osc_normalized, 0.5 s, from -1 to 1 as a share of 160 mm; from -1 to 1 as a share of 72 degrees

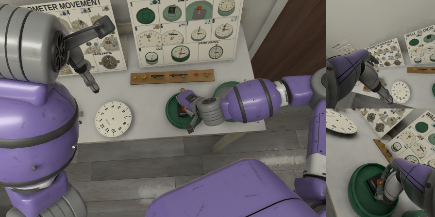R 492 -192 19, 0 0 -100, 100 2 0, 9, tips 17 30 106, 18 63 109, 6 46 63, -10 43 56. L 581 20 438, 0 0 -100, -100 0 0, 72, tips 15 12 123, 16 -105 124, 6 -43 75, -10 -40 68. Base. Camera 296 -24 777, 31 -12 -94, -55 -83 -8

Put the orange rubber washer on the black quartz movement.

[0.000, 0.000, 0.000, 0.000, 0.000, 0.000, 0.76, 0.001, -0.030, 0.013, -0.007, 0.046, 0.021, 0.000, 0.000, 0.000, 0.000, 0.000, 0.000, 0.047, 0.181, -0.439, -0.023, 0.001, 0.013, -0.42, -0.005, -0.017, 0.005, -0.001, 0.017, 0.004, 0.000, -0.001, 0.002, 0.000, -0.003, -0.014, 0.000, 0.000, 0.000]
